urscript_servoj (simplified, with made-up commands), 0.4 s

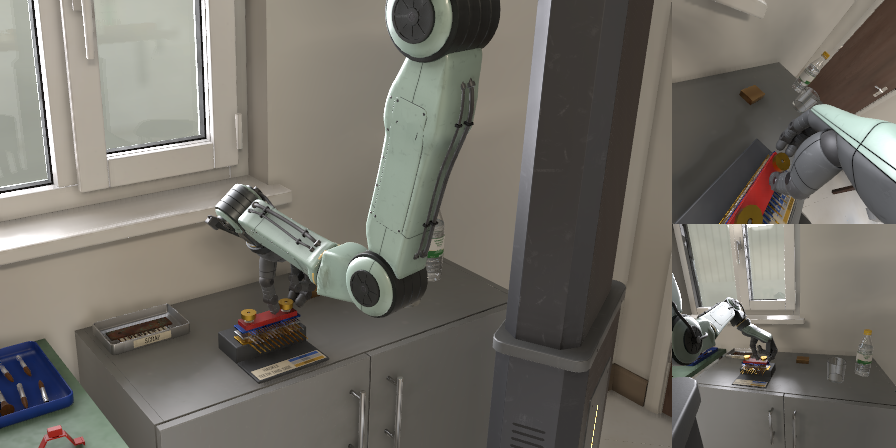R joints 16 5 95 -37 -99 85, 462 -238 900, 0 0 -100, -30 -96 0, 36, tips 19 28 148, 31 84 150, 9 84 150, -13 48 79. Torso joints 795. Base. Camera -319 1050 1653, 43 -83 -36, -88 -47 2
servoj([0.2795, 0.0863, 1.6585, -0.6544, -1.7212, 1.4833])
rq_move(174)
set_thumb([0.019, 0.028, 0.148])
set_index([0.031, 0.084, 0.150])
set_middle([0.009, 0.084, 0.150])
set_ring([-0.013, 0.048, 0.079])
set_torso([0.795])
set_base([0.000, 0.000, 0.0000])

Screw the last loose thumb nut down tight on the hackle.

servoj([0.2822, 0.0874, 1.6863, -0.6570, -1.7423, 1.4631])
rq_move(159)
set_thumb([0.020, 0.024, 0.148])
set_index([0.030, 0.089, 0.150])
set_middle([0.009, 0.089, 0.150])
set_ring([-0.014, 0.048, 0.080])
set_base([0.000, 0.000, -0.0002])
